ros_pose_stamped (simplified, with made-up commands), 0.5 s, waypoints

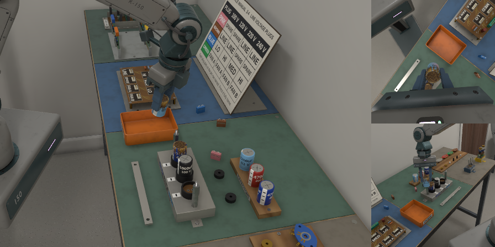R 467 160 1021, -21 10 -97, 43 90 0, 34. Base. Camera 620 -697 1592, -8 80 -59, 99 14 4
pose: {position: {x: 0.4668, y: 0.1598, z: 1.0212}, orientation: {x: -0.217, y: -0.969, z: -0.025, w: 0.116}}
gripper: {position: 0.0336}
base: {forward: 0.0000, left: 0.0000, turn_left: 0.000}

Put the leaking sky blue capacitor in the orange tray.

pose: {position: {x: 0.4153, y: 0.2368, z: 1.0104}, orientation: {x: -0.023, y: -0.983, z: -0.004, w: 0.181}}
gripper: {position: 0.0201}
base: {forward: 0.0000, left: 0.0000, turn_left: -0.001}
